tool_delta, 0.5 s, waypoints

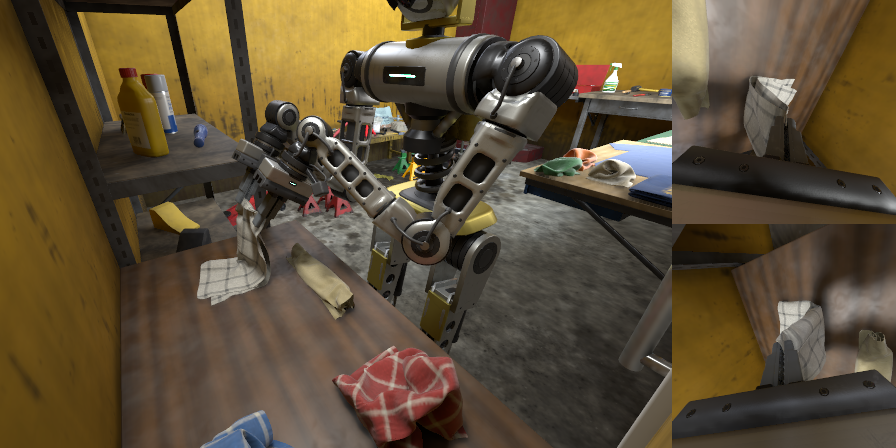R -219 282 676, -46 82 -34, 69 58 43, 3. L -161 297 587, -57 80 -19, -66 -58 -48, 3. Base. Camera 1269, -1 46 89, 100 2 0

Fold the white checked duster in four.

R501519504496500500497 L504481505505501499497 B500500500
